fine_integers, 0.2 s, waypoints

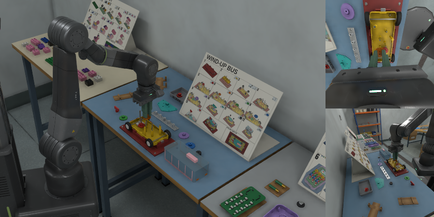R 418 166 901, 0 0 -100, -86 -51 0, 12. Base. Camera 130 -1336 1980, 19 80 -57, 97 -23 0
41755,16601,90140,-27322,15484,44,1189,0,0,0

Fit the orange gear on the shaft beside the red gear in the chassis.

41702,16680,89597,-27309,15479,38,62,35,26,1
